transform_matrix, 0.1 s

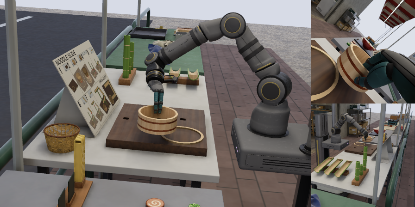R 459 89 112, -5 40 -91, -9 91 40, 3, tips 12 31 105, 18 47 105, 4 46 104. Base. Camera 387 1399 582, 6 -95 -32, -99 -8 6
matrix: -0.995 -0.086 -0.055 0.459 -0.100 0.911 0.401 0.089 0.016 0.404 -0.915 0.112; gripper: 0.003; thumb: 0.012 0.031 0.105; index: 0.018 0.047 0.105; middle: 0.004 0.046 0.104
base: 0.000 0.000 0.000

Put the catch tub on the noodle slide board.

matrix: -0.968 -0.217 -0.130 0.405 -0.251 0.886 0.391 0.051 0.030 0.411 -0.911 0.107; gripper: 0.000; thumb: 0.013 0.039 0.102; index: 0.018 0.042 0.103; middle: 0.004 0.041 0.102
